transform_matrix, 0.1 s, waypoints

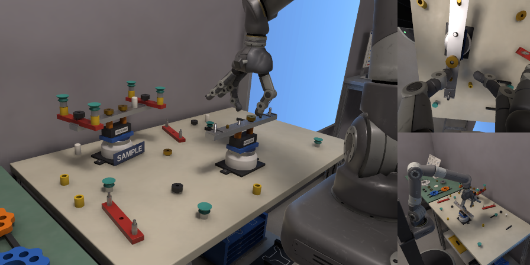R 478 -160 170, 0 0 -100, 99 12 0, 46, tips 0 -38 176, 30 123 158, 0 31 178, -30 122 160. Base. Camera -74 634 428, 64 -68 -34, -71 -70 6
matrix: -0.116 0.993 0.005 0.478 0.993 0.116 -0.001 -0.160 -0.002 0.005 -1.000 0.170; gripper: 0.046; thumb: 0.000 -0.038 0.176; index: 0.030 0.123 0.158; middle: 0.000 0.031 0.178; ring: -0.030 0.122 0.160
base: 0.000 0.000 0.000

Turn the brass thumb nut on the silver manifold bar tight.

matrix: -0.108 0.994 0.002 0.467 0.994 0.108 0.007 -0.156 0.007 0.003 -1.000 0.170; thumb: 0.000 -0.036 0.176; index: 0.030 0.125 0.157; middle: 0.000 0.032 0.178; ring: -0.030 0.126 0.156
base: 0.001 0.000 0.000
